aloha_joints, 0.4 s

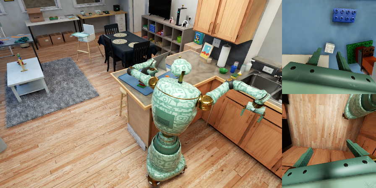R joints 111 13 68 114 25 129 2, 207 -567 180, 0 0 -100, 0 100 0, 110. L joints 135 88 -123 110 -125 112 -129, 396 473 59, 0 0 -100, -92 40 0, 50. Torso joints 284. Base. Camera -1041 -422 1098, 64 47 -60, 59 -80 0
[2.359, 1.539, -2.143, 1.923, -2.178, 1.962, -2.243, 0.45, 1.929, 0.232, 1.186, 1.986, 0.442, 2.259, 0.037, 1.00, 0.284, 0.000, 0.000, 0.000]

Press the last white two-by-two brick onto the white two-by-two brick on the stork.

[2.284, 1.551, -2.171, 1.938, -2.162, 1.825, -2.162, 0.45, 1.929, 0.232, 1.186, 1.986, 0.442, 2.259, 0.037, 1.00, 0.284, 0.000, 0.000, 0.000]
